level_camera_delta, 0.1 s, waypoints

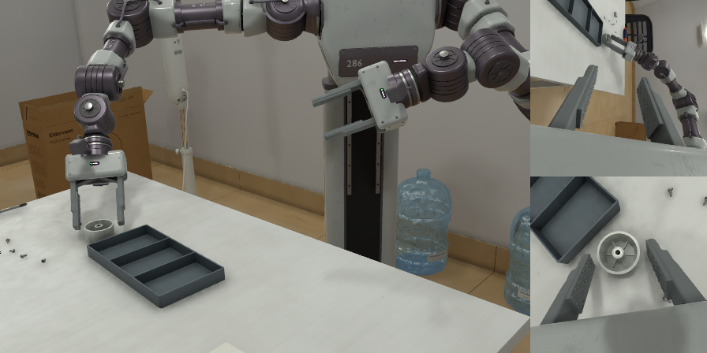R -335 459 1037, 10 75 -65, -99 0 -15, 70. L 84 271 1018, -95 30 -2, -27 -82 50, 54. Camera 488, -2 34 94, 100 4 0

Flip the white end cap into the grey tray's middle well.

R502511491499500500500 L501500501499499500500
